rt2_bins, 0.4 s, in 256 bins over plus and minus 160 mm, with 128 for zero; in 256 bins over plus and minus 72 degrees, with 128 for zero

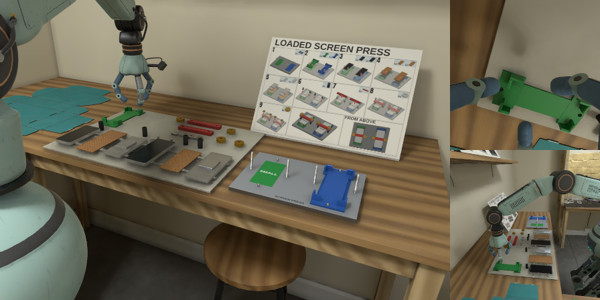R 624 231 62, 1 0 -100, -99 14 -1, 61, tips 0 -38 140, 33 19 139, -33 19 139. Base. Camera -289 -496 424, 83 37 -42, 42 -91 3

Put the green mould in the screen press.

0 131 146 122 128 128 141 146 128 128 128 128 128 128 128 128 128 128 128 128
